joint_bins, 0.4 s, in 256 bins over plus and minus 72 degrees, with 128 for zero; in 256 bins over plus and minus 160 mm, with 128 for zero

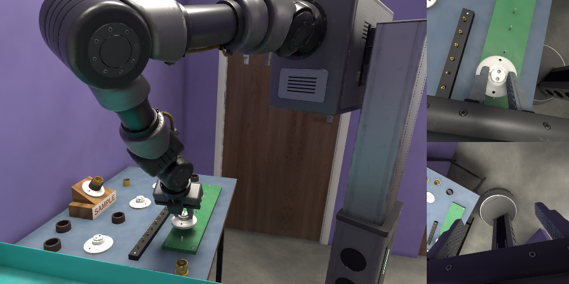R joints 150 25 -138 117 -52 40 -172, 453 -239 485, 0 0 -100, -26 -97 0, 110. L joints 28 84 -97 126 0 -15 40, 250 354 75, 31 -46 -83, -83 -56 0, 28. Torso joints 860. Camera -242 795 453, 65 -72 -26, -74 -68 4

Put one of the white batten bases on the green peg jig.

128 128 128 128 128 128 128 255 126 128 127 126 130 131 123 0 128
